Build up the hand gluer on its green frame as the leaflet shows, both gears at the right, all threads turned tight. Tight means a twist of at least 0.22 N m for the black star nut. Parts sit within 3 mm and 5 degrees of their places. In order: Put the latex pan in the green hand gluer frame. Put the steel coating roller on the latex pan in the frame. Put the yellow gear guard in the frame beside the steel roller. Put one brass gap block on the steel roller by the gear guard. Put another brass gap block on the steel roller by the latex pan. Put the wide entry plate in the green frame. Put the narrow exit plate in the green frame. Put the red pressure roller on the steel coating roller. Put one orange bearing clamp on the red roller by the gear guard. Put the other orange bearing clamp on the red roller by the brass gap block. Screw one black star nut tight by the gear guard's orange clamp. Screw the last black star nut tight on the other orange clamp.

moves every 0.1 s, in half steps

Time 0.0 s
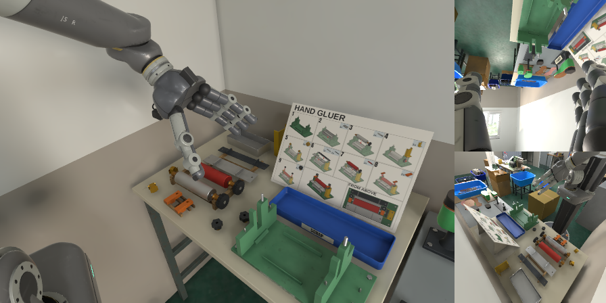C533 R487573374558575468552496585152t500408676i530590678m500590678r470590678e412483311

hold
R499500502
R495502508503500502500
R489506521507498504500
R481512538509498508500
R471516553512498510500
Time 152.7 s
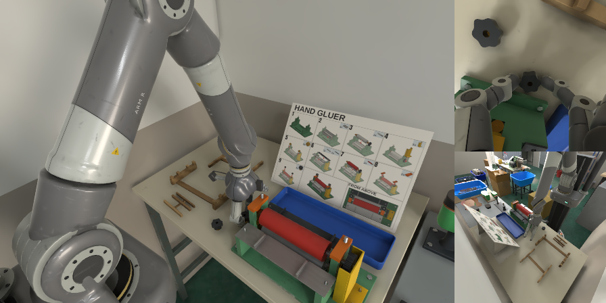C533 R496660405500600500542500591032t500471676i530625657m500527678r470624657e470503366

Rt500501500m500498500
Rt500509497i500497503m500485495r500499501
Rt500519493i500493506m500471487r500495504
R500498500t500527489i500493506m500460480r500491507
R500490500t500526489i500492506m500462481r500492506
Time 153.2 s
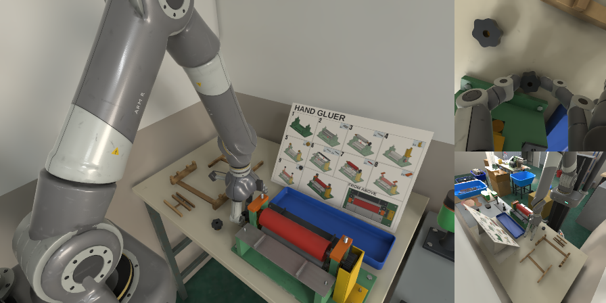C533 R496660405500600500542500591027t500473675i530618662m500524677r470618663e470503366

R498478499i500492506r500492506
R500456500501494498500i500492506m500462482r500492505
R502436501503488495500i500492505r500492505
R500416500507480493500i500492505r500492505
R501402498510474492500i500493505m500461481r500492505
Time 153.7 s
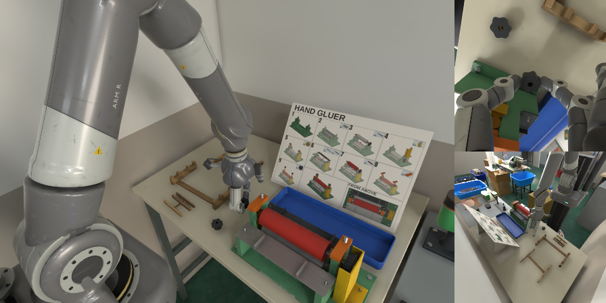C533 R496643405504600504531495595027t500474675i530606671m500524677r470606670e463495356

R504396498512470489500i500492504r500492505
R510400495511468486500i500496502r500491504
R526410486510468485500i500500499r500494503
R545424474508470484500i500497501r500495502
R564444463504470483500
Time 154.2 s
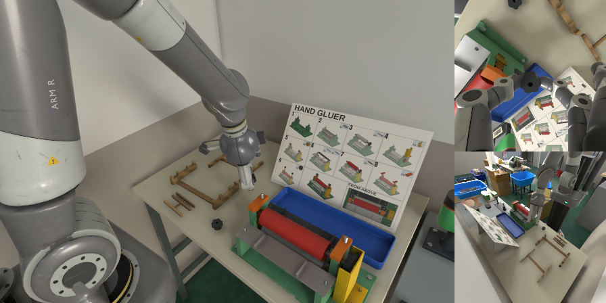C533 R503618401516597517500483599027t500474675i530600674m500524677r470596676e447484335

R575462453499468483500i500494503r500498501
R581470447496468483500
R581472440492468483500
R579472436487468487500
R575472434485468490500
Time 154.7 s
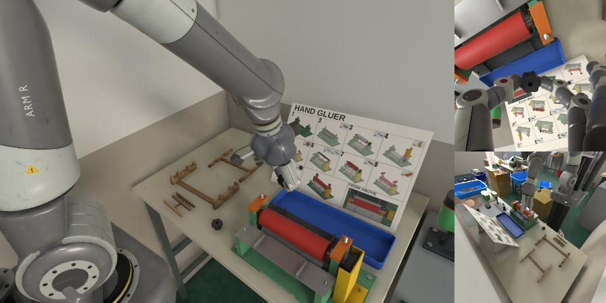C533 R525610385523596517467492594027t500474675i530596676m500524677r470595676e445483329

R573472430483468494500
R568472430482470498500
R562472428481470504500
R560474429480470509500
R556476427483470513500
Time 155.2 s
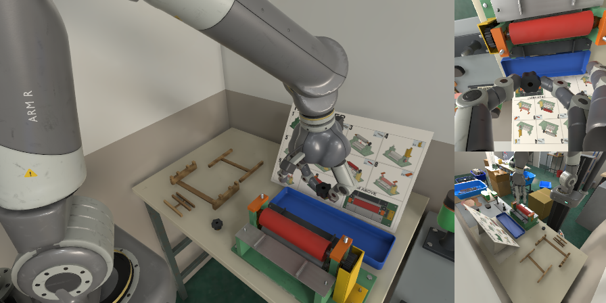C533 R543603365516598507440504580027t500474675i530596676m500524677r470595676e451484328

R552482429486470515500
R545514436488470516500
R535548449490472515500
R518566471492476512500e567526500
R506562490495482508500
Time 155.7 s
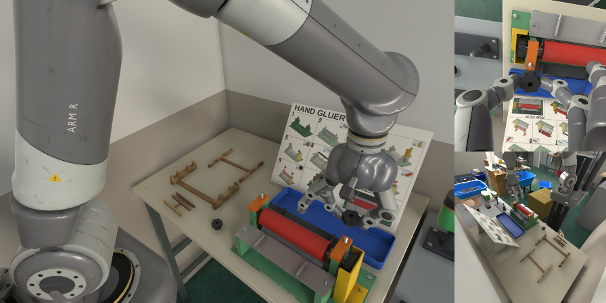C533 R551612351502600501421501562027t500474675i530596676m500524677r470595676e468490328

R498546499497488505500
R499532502499492502500
R499516502
R498504499
hold
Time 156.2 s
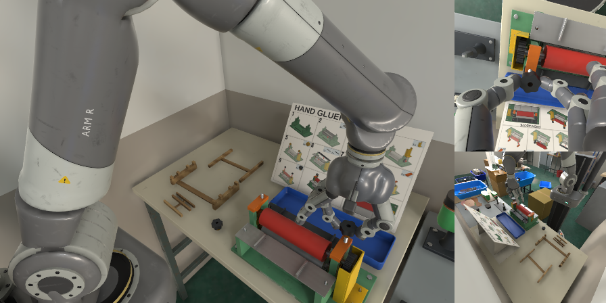C533 R551617351500600500418500558027t500474675i530596676m500524677r470595676e473492328

hold
hold
R500504500
R500510500
R500512500
R499510502
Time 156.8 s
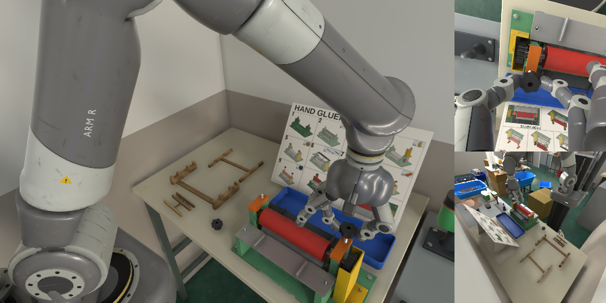C533 R551619351500600500418500558027t500474675i530596676m500524677r470595676e474493328

R497510501
R498510499
R501510498
R500512500
R500508500
